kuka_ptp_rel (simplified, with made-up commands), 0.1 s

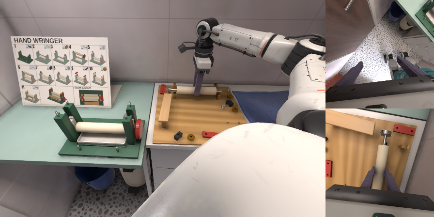R joints 91 85 -88 82 -90 93 -43, 392 -585 940, 0 0 -100, 65 -76 0, 35. L joints -12 129 43 110 135 -98 42, 335 285 1177, 0 0 -100, 0 -100 0, 128. Torso joints 358. Base. Head -48 42. Camera 126 -62 1334, 50 -55 -67, -74 -67 0

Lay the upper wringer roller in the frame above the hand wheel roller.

R: PTP_REL {A1 0.79, A2 -1.02, A3 1.19, A4 2.12, A5 0.26, A6 1.98, A7 3.15}
R: GRIP(24.4)
